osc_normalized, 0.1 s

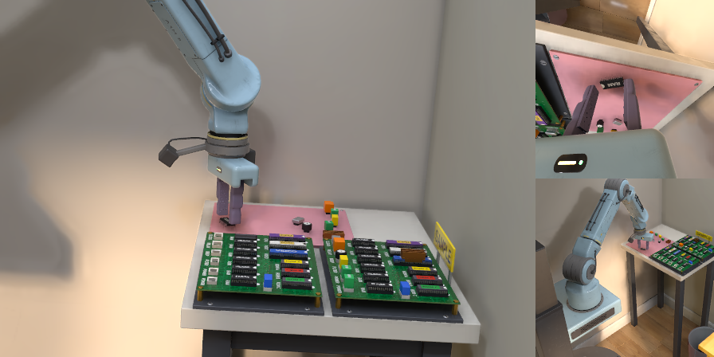R 587 207 23, 0 0 -100, -44 90 0, 38. Camera 630 -1143 416, 2 97 -24, 100 0 6

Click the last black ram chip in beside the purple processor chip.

[0.000, 0.000, -0.010, 0.000, 0.000, 0.000, -0.06]
